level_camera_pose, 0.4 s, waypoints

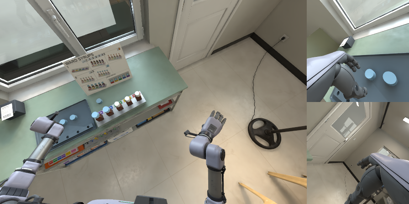R 325 671 142, 42 85 33, 49 -52 70, 96, tips 15 -12 123, 26 105 124, 5 106 125, -16 106 122, -40 102 103. L -666 800 153, 1 100 0, 95 -1 -32, 56, tips 15 -12 124, 24 -82 125, 5 -82 125, -11 -40 66, -27 -38 60. Base. Camera 916, 0 93 36, 100 0 0
R581668286542585533549448570096t500500500i500500500m500500500r500500500l500500500 L333700288501600500595499468056t500500500i500500500m500500500r500500500l500500500 B500500500

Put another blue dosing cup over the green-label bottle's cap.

L327702286500600500598500479055
